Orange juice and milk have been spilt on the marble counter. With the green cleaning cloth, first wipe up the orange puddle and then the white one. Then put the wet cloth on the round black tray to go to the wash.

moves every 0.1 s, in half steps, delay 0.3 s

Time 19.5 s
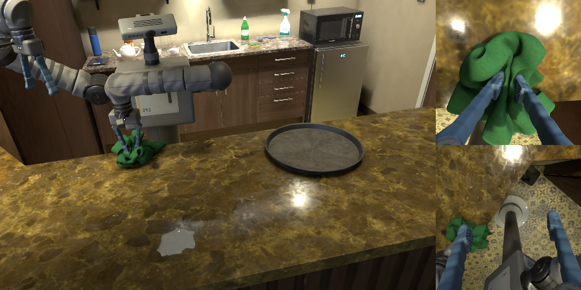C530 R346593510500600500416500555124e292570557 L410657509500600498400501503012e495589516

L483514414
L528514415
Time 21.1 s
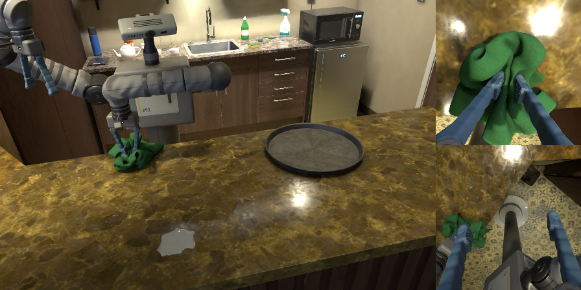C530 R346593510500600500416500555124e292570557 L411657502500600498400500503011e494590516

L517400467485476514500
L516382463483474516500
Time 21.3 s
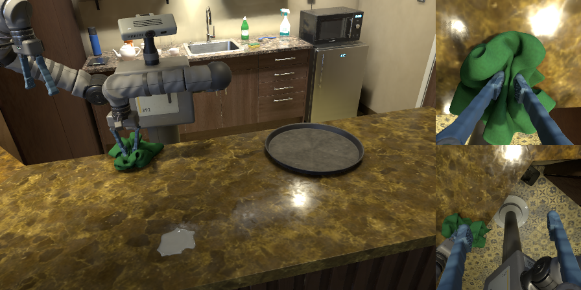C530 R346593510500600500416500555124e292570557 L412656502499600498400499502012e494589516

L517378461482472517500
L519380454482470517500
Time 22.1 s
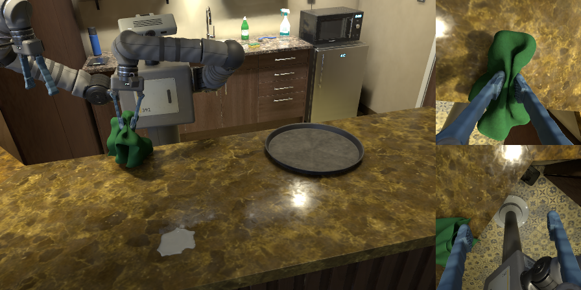C530 R346593510500600500416500555124e292570557 L419619487485596476407478472011e506575525

L554474388480466519500e533526498
L558486385480468517500e532530494
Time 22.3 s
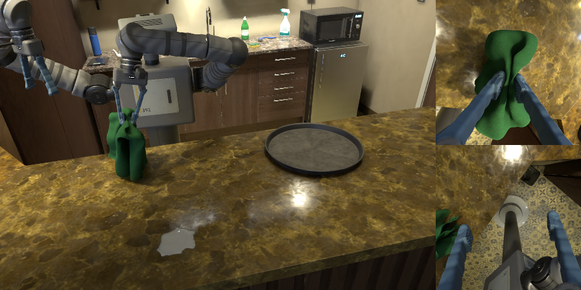C530 R346593510500600500416500555124e292570557 L422612479482593468411471464011e509574527

L558496385480470517500
L560500384480470517500
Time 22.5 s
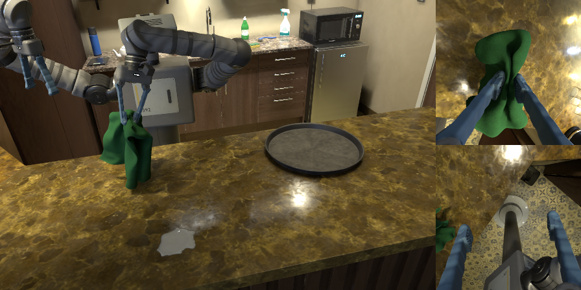C530 R346593510500600500416500555124e292570557 L427609470480590461417463458011e512575528

L558504385480470517500
L560502384480470517500
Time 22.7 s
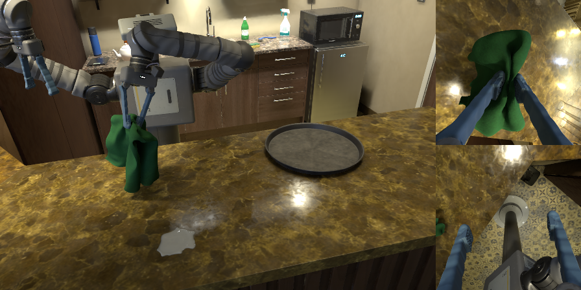C530 R346593510500600500416500555124e292570557 L432608460480586454423457453011e514577527

L559504382480470517500
L559502382480470517500
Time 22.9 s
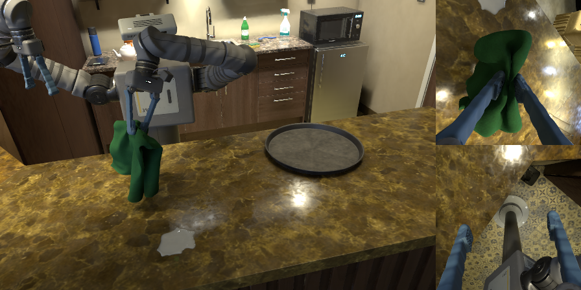C530 R346593510500600500416500555124e292570557 L437608450480583447430450449011e517580526

L558504385480470517500
L558502385480470517500
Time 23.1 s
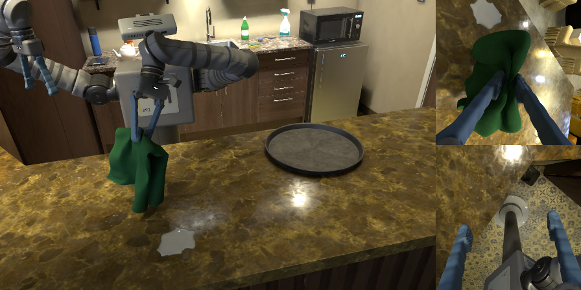C530 R346593510500600500416500555124e292570557 L442608439481579441437444446011e518583525

L558502385480470517500
L558502385480470517500
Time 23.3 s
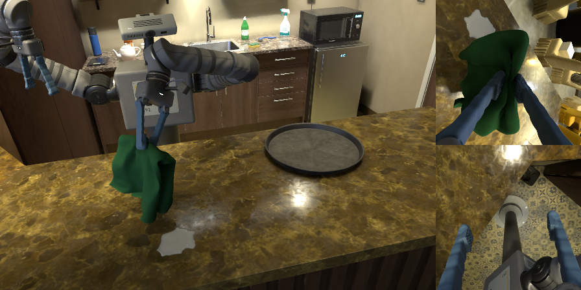C530 R346593510500600500416500555124e292570557 L448608429482574436445438444011e518586524

L555502389479472516500
L547502406483476515500
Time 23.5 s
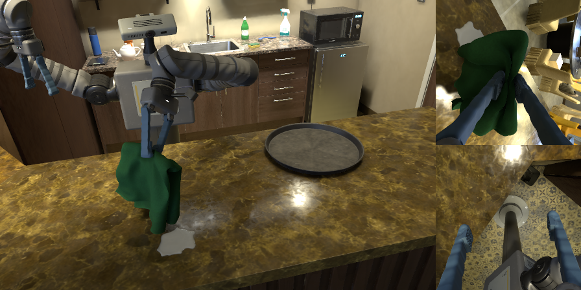C530 R346593510500600500416500555124e292570557 L453609419485570430453433443011e517589523

L537500425486480512500
L522500455489488507500e483522488
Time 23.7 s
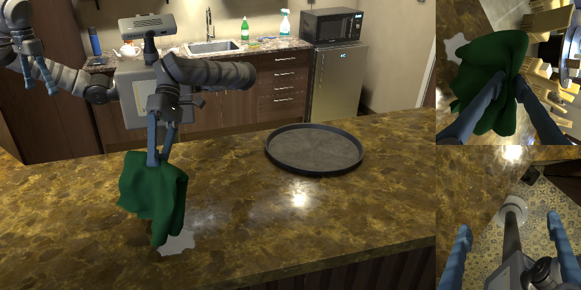C530 R346593510500600500416500555124e292570557 L458609409488566426461428443011e515592521

L509500479
hold
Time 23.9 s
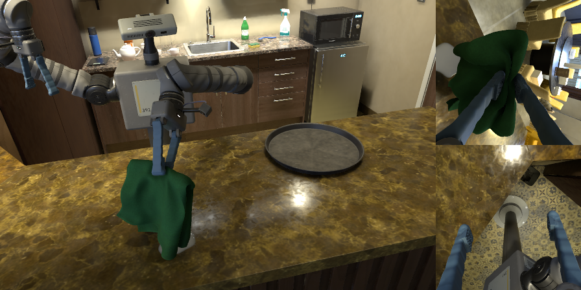C530 R346593510500600500416500555124e292570557 L462609401490562422468424443011e513594519

hold
hold
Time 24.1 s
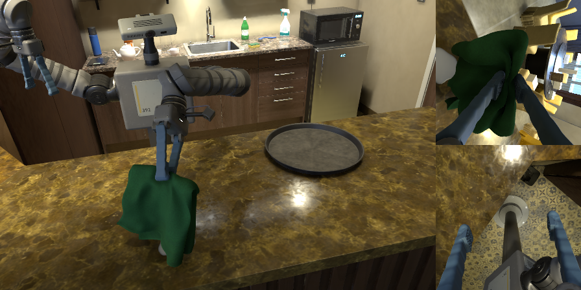C530 R346593510500600500416500555124e292570557 L464609397492560420471422445011e510596517

L500498500500498502500
hold
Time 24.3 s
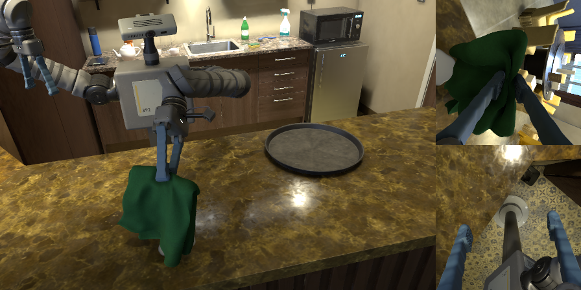C530 R346593510500600500416500555124e292570557 L464609397492559420471421445011e510597517

hold
hold
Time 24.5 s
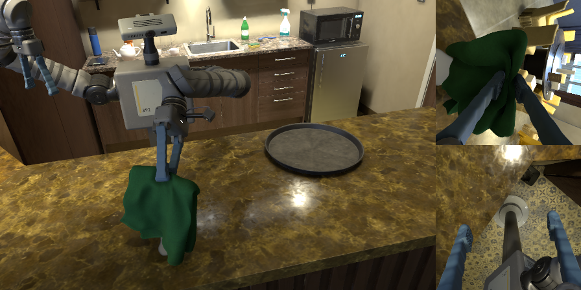C530 R346593510500600500416500555124e292570557 L464609397492559420471421445011e510597517

hold
hold
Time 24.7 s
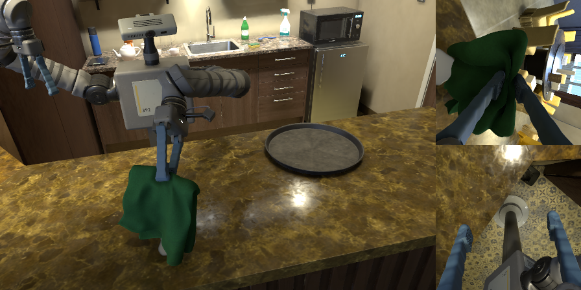C530 R346593510500600500416500555124e292570557 L464609397493559420472422445011e510597517

hold
hold
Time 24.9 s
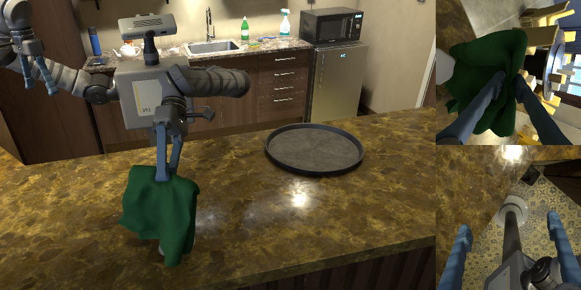C530 R346593510500600500416500555124e292570557 L464609397493559420472422445011e510597517

hold
hold
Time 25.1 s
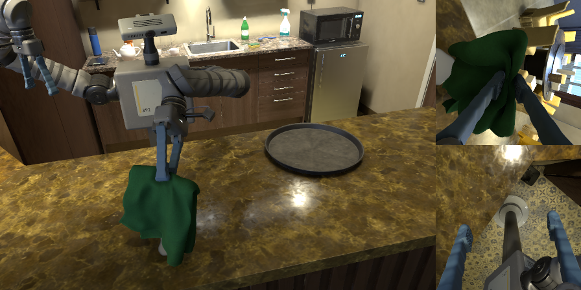C530 R346593510500600500416500555124e292570557 L464609397493559420472422445011e510597517

hold
hold
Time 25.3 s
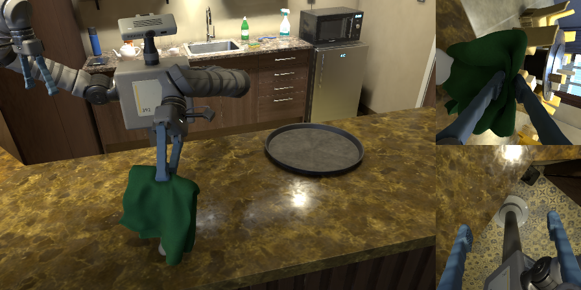C530 R346593510500600500416500555124e292570557 L464609397493559420472422445011e510597517

hold
hold
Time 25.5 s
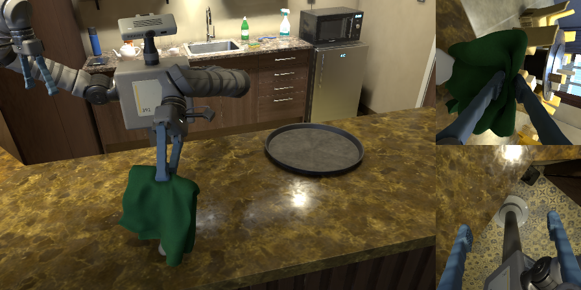C530 R346593510500600500416500555124e292570557 L464609397493559420472422445011e510597517

hold
hold
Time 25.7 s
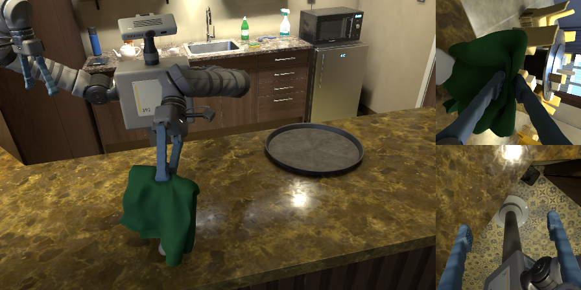C530 R346593510500600500416500555124e292570557 L464609397493559420472422445011e510597517

hold
hold
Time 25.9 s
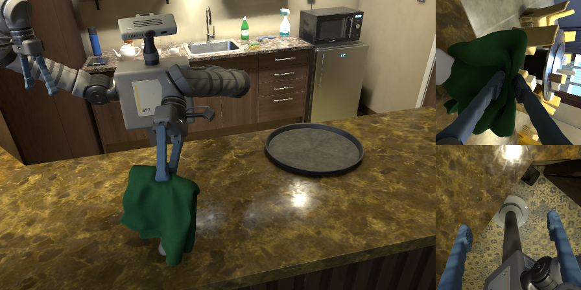C530 R346593510500600500416500555124e292570557 L464609397493559420472422445011e510597517

hold
hold
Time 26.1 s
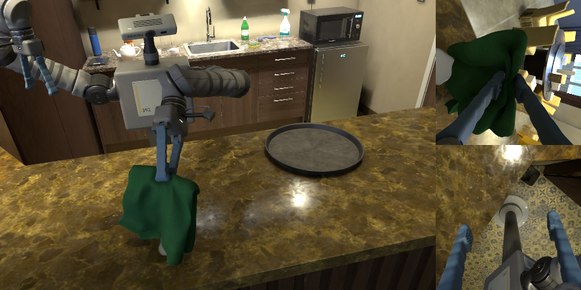C530 R346593510500600500416500555124e292570557 L464609397493559420472422445011e510597517

hold
hold
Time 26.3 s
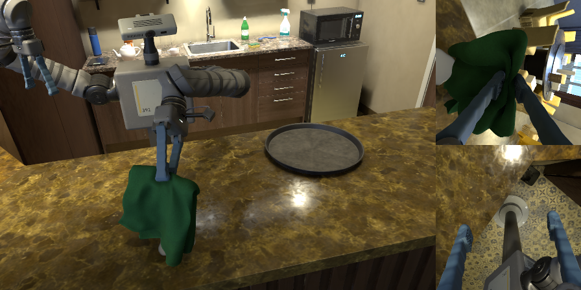C530 R346593510500600500416500555124e292570557 L464609397493559420472422445011e510597517

hold
hold
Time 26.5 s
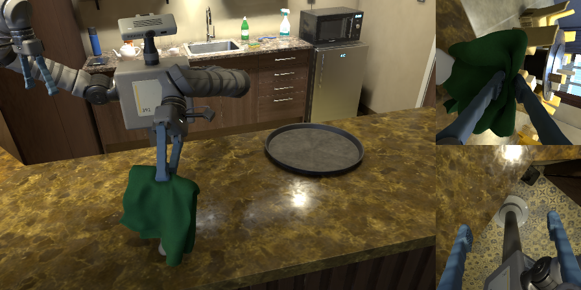C530 R346593510500600500416500555124e292570557 L464609397493559420472422445011e510597517

hold
L499528502
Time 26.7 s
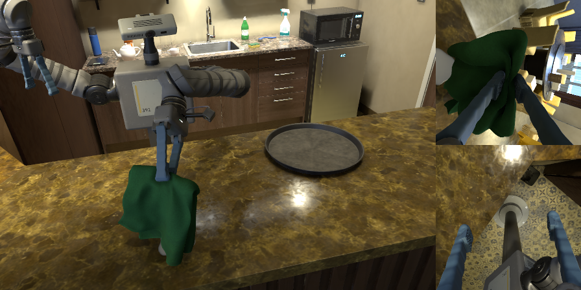C530 R346593510500600500416500555124e292570557 L464609397493559420472422445011e510597517

L499560504
L500598506499498502500
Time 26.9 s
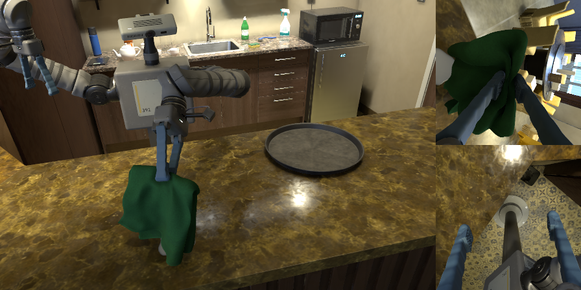C530 R346593510500600500416500555124e292570557 L464609397493559420472422445011e510597517

L500618508
L500630508499500502500
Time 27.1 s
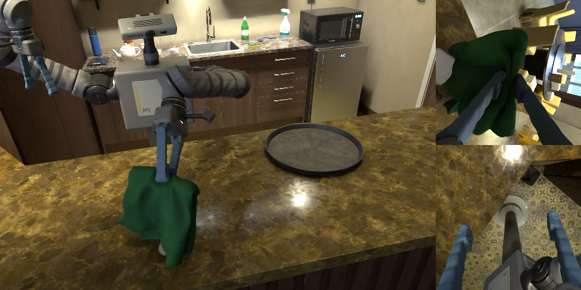C530 R346593510500600500416500555124e292570557 L464612397493559420472422445011e510597517

L498634509
L500628502
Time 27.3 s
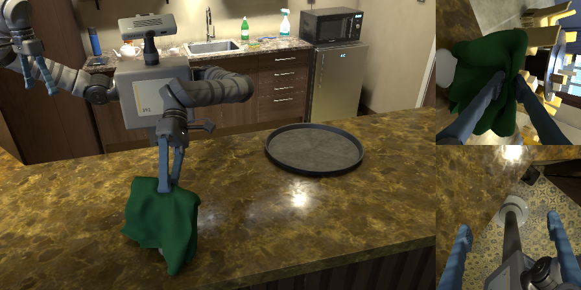C530 R346593510500600500416500555124e292570557 L464620398493559419472421445011e513601517

L502616491
L507592469
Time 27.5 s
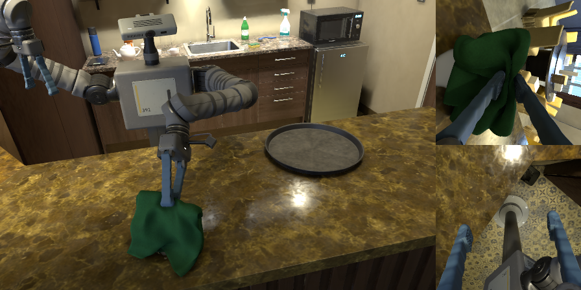C530 R346593510500600500416500555124e292570557 L464632398493559419472421445011e517607517

L514568455
L539542466
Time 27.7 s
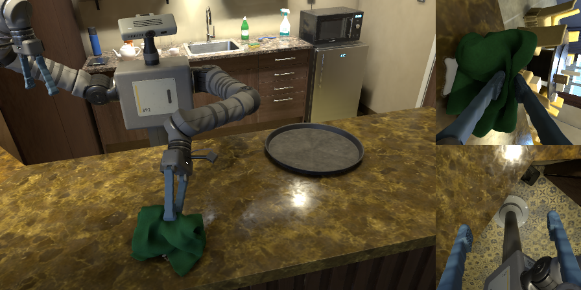C530 R346593510500600500416500555124e292570557 L464643398493559419472421445011e519614517

L563524495
L569514536e572516532
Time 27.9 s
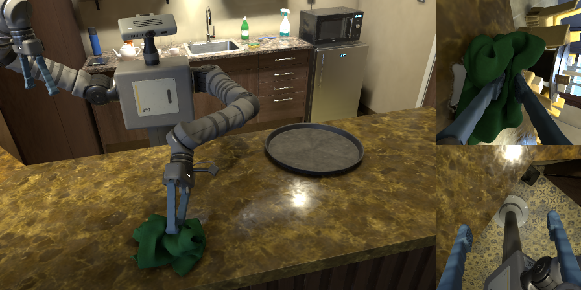C530 R346593510500600500416500555124e292570557 L465651396492559419472421445011e518619517

L553512571e589512544
L510508590e576506541
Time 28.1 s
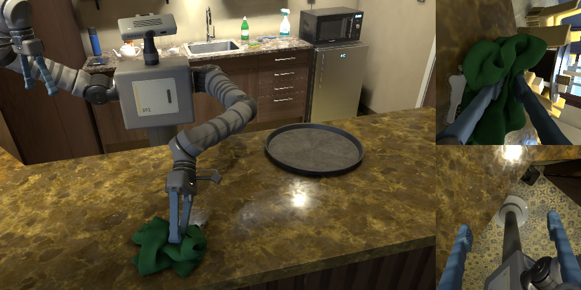C530 R346593510500600500416500555124e292570557 L468654393492559419472421445011e516621516

L471504592
L431502571
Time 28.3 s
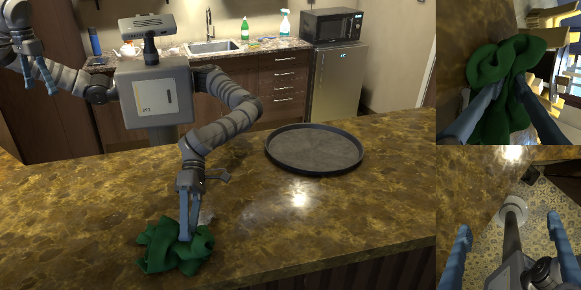C530 R346593510500600500416500555124e292570557 L473654396492558419472421446011e521622518

L407502542
L399502500
